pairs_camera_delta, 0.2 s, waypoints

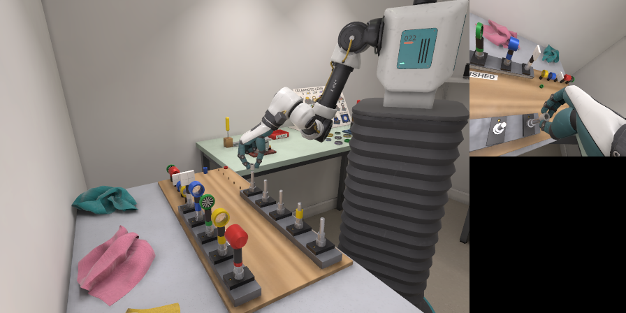R 56 25 875, 4 94 34, -99 -1 14, 10, tips 15 33 125, 24 59 125, 6 58 125, -10 43 56, -22 42 51. Base. Camera 459, -4 -94 -34

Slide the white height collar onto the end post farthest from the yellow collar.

position x=+0 y=+4 z=+2 grip=-10 thumb thumb_x=+0 thumb_y=+10 thumb_z=-3 index index_x=-1 index_y=-3 index_z=-1 middle middle_x=+0 middle_y=-6 middle_z=-3 ring ring_x=+0 ring_y=+0 ring_z=+0 little little_x=+0 little_y=+0 little_z=+0 | base forward=+0 left=+0 turn_left=+0.0
